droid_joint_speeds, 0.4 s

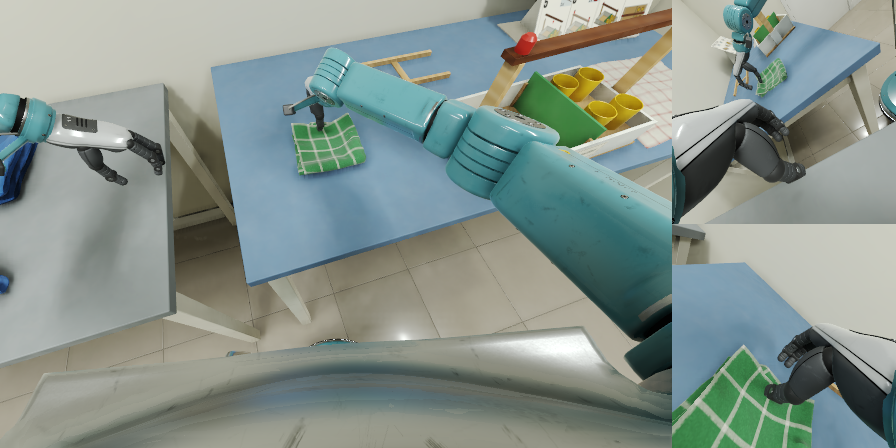R joints 77 1 -75 50 31 -53 51, 693 -2 39, 13 2 -99, 98 14 14, 41, tips 15 19 124, 21 75 126, 4 75 126. L joints 60 63 -50 84 104 -72 -59, 509 356 81, 0 1 -100, -36 93 1, 51, tips 16 -14 125, 21 -79 125, 4 -80 125. Torso joints 278. Base. Camera 144 -5 494, 47 -4 -88, -8 -100 0

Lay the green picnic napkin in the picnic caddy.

[-0.01, 0.41, -0.08, 0.93, 0.00, -0.43, 0.25, 0.68, 0.000, 0.009, -0.002, 0.000, -0.008, -0.002, 0.000, -0.008, -0.002, 0.00, 0.00, 0.00, -0.01, 0.00, 0.00, -0.01, 0.47, 0.000, 0.000, 0.000, 0.000, 0.000, 0.000, 0.000, 0.000, 0.000, 0.001, 0.000, 0.000, 0.000]
